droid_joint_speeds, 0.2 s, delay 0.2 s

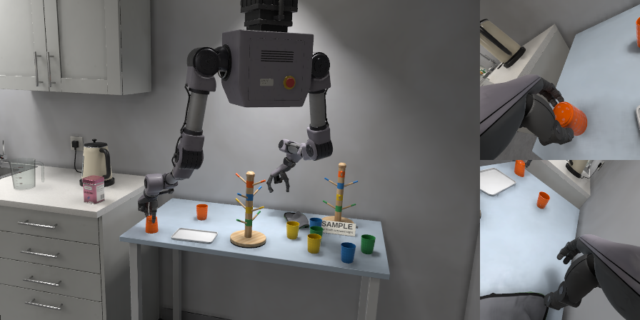R joints 0 12 85 34 -67 -51, 417 -303 949, -11 -10 -99, 71 69 -15, 71, tips 15 4 124, 24 89 125, 5 90 126, -11 40 66, -27 38 59. L joints 0 7 63 8 -26 1, 431 342 866, 0 0 -100, -100 -7 0, 52, tips 15 -13 124, 23 -80 125, 5 -81 125, -11 -40 66, -27 -38 60. Torso joints 746. Base. Camera -1433 685 1568, 90 -37 -22, -38 -93 3

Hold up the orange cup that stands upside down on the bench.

[0.00, 0.00, 0.00, 0.00, 0.00, 0.00, 0.26, 0.000, 0.000, 0.000, 0.000, 0.000, 0.000, 0.000, 0.000, 0.000, 0.000, 0.000, 0.000, 0.000, 0.000, 0.000, 0.00, 0.00, 0.00, 0.00, 0.00, 0.00, 0.59, 0.000, -0.008, 0.000, -0.001, 0.007, 0.000, 0.000, 0.014, 0.000, 0.000, 0.000, 0.000, 0.000, 0.000, 0.000, 0.000, 0.000, 0.000, 0.00]
